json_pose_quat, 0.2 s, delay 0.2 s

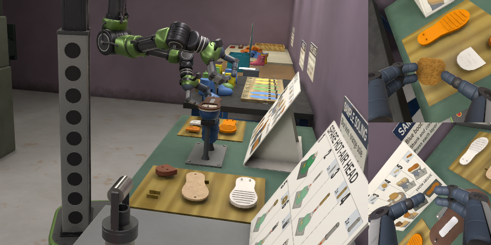R 440 -499 1051, 56 -43 -71, -81 -47 -36, 16, tips 0 -17 129, 12 16 131, -12 16 131. L 455 -3 847, 56 -35 -76, -75 -60 -28, 40, tips 0 29 129, 12 -28 131, -12 -29 131. Base. Camera 33 -1941 1305, 16 95 -27, 99 -16 5
{"right": {"position": [0.440, -0.499, 1.051], "rotation": [0.025, 0.766, -0.516, 0.383], "gripper": 0.016, "thumb": [0.000, -0.017, 0.129], "index": [0.012, 0.016, 0.131], "middle": [-0.012, 0.016, 0.131]}, "left": {"position": [0.455, -0.003, 0.847], "rotation": [0.019, 0.822, -0.450, 0.349], "gripper": 0.040, "thumb": [0.000, 0.029, 0.129], "index": [0.012, -0.028, 0.131], "middle": [-0.012, -0.029, 0.131]}, "base": [0.000, 0.000, 0.000]}

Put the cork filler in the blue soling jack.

{"right": {"gripper": 0.015, "thumb": [0.000, -0.016, 0.130]}, "left": {"position": [0.452, -0.003, 0.866], "rotation": [-0.043, 0.729, -0.569, 0.378], "gripper": 0.025, "thumb": [0.000, 0.023, 0.127], "index": [0.012, -0.024, 0.130], "middle": [-0.012, -0.025, 0.130]}}
